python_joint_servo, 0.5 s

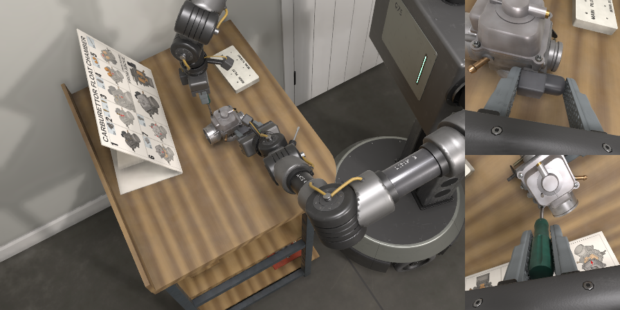R joints 111 11 -116 72 -75 26 156, 616 -152 959, 0 0 -100, 11 99 0, 20. L joints 85 17 -118 100 -6 -10 -94, 523 -86 834, 20 -79 -58, -97 -24 0, 50. Torso joints 671. Base. Camera 623 654 1989, -3 -50 -86, -96 26 -12
right.servo_j([1.931, 0.187, -2.026, 1.256, -1.311, 0.457, 2.725])
right.gripper.move(0.020)
left.servo_j([1.491, 0.292, -2.067, 1.739, -0.097, -0.170, -1.643])
left.gripper.move(0.050)
torso.move(0.671)
base.move(0.000, 0.000, 0.000)

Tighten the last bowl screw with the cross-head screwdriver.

right.servo_j([1.996, 0.158, -2.147, 1.290, -1.199, 0.543, 2.267])
right.gripper.move(0.010)
left.servo_j([1.490, 0.290, -2.068, 1.738, -0.096, -0.172, -1.648])
left.gripper.move(0.041)
